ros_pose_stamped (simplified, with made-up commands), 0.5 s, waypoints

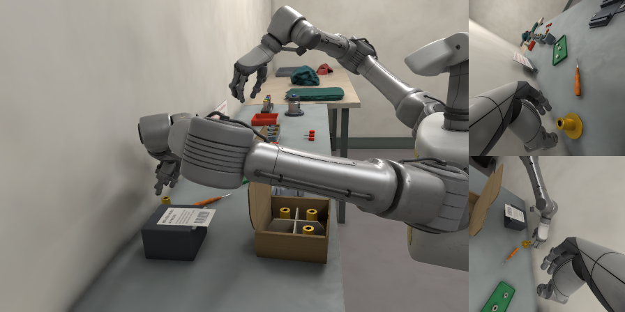R 603 -94 303, 32 -19 -93, 51 86 0, 28, tips 15 28 134, 26 72 135, 7 72 135, -11 43 71. L 761 145 85, 36 7 -93, -18 98 0, 44, tips 14 -20 134, 25 -81 135, 7 -81 135, -11 -43 72. Base. Camera 104 912 509, 46 -83 -33, -88 -46 -7
right_pose: {position: {x: 0.6033, y: -0.0937, z: 0.3028}, orientation: {x: 0.261, y: 0.946, z: -0.049, w: 0.184}}
right_gripper: {position: 0.0278}
right_thumb: {thumb_x: 0.0149, thumb_y: 0.0284, thumb_z: 0.1343}
right_index: {index_x: 0.0261, index_y: 0.0724, index_z: 0.1354}
right_middle: {middle_x: 0.0066, middle_y: 0.0724, middle_z: 0.1349}
right_ring: {ring_x: -0.0106, ring_y: 0.0434, ring_z: 0.0709}
left_pose: {position: {x: 0.7610, y: 0.1450, z: 0.0845}, orientation: {x: -0.090, y: 0.978, z: 0.017, w: 0.187}}
left_gripper: {position: 0.0444}
left_thumb: {thumb_x: 0.0136, thumb_y: -0.0204, thumb_z: 0.1338}
left_index: {index_x: 0.0253, index_y: -0.0806, index_z: 0.1353}
left_middle: {middle_x: 0.0066, middle_y: -0.0812, middle_z: 0.1351}
left_ring: {ring_x: -0.0111, ring_y: -0.0432, ring_z: 0.0718}
base: {forward: 0.0000, left: 0.0000, turn_left: 0.000}

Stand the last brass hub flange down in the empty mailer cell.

right_pose: {position: {x: 0.6034, y: -0.0935, z: 0.3028}, orientation: {x: 0.261, y: 0.946, z: -0.049, w: 0.184}}
right_thumb: {thumb_x: 0.0153, thumb_y: 0.0284, thumb_z: 0.1342}
right_index: {index_x: 0.0261, index_y: 0.0723, index_z: 0.1349}
right_middle: {middle_x: 0.0066, middle_y: 0.0720, middle_z: 0.1349}
right_ring: {ring_x: -0.0106, ring_y: 0.0435, ring_z: 0.0706}
left_pose: {position: {x: 0.7615, y: 0.1455, z: 0.0452}, orientation: {x: -0.086, y: 0.978, z: 0.014, w: 0.189}}
left_gripper: {position: 0.0289}
left_thumb: {thumb_x: 0.0147, thumb_y: -0.0270, thumb_z: 0.1339}
left_index: {index_x: 0.0253, index_y: -0.0709, index_z: 0.1353}
left_middle: {middle_x: 0.0066, middle_y: -0.0728, middle_z: 0.1351}
left_ring: {ring_x: -0.0111, ring_y: -0.0432, ring_z: 0.0720}
base: {forward: 0.0001, left: 0.0000, turn_left: 0.000}
